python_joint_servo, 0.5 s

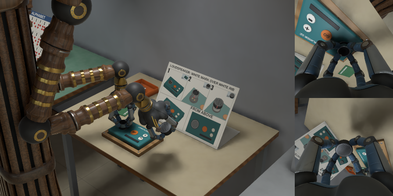R joints 3 -29 -5 125 0 -62 -114, 469 -203 162, 55 6 -83, -37 91 -18, 54, tips 0 -36 178, 37 0 178, 0 37 178, -36 0 178. L joints 19 -15 -38 106 -9 -94 26, 404 59 75, 0 0 -100, -99 -14 0, 38, tips 0 29 179, 29 0 179, 0 -29 179, -29 0 179. Torso joints 630. Base. Camera -458 -1544 1286, 46 73 -51, 84 -54 -2
right.servo_j([0.047, -0.510, -0.084, 2.181, 0.007, -1.087, -1.992])
right.gripper.move(0.054)
right.move_thumb(0.000, -0.036, 0.178)
right.move_index(0.037, 0.000, 0.178)
right.move_middle(0.000, 0.037, 0.178)
right.move_ring(-0.036, 0.000, 0.178)
left.servo_j([0.326, -0.259, -0.661, 1.853, -0.162, -1.647, 0.449])
left.gripper.move(0.038)
left.move_thumb(0.000, 0.029, 0.179)
left.move_index(0.029, 0.000, 0.179)
left.move_middle(0.000, -0.029, 0.179)
left.move_ring(-0.029, 0.000, 0.179)
torso.move(0.630)
base.move(0.000, 0.000, 0.000)

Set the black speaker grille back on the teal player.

right.gripper.move(0.039)
right.move_thumb(0.001, -0.024, 0.173)
right.move_index(0.021, -0.001, 0.171)
right.move_middle(0.000, 0.021, 0.171)
right.move_ring(-0.023, -0.001, 0.173)
left.servo_j([0.325, -0.260, -0.658, 1.834, -0.161, -1.628, 0.449])
left.gripper.move(0.023)
left.move_thumb(-0.001, 0.013, 0.171)
left.move_index(0.008, 0.000, 0.168)
left.move_middle(0.000, -0.005, 0.167)
left.move_ring(-0.006, 0.000, 0.168)
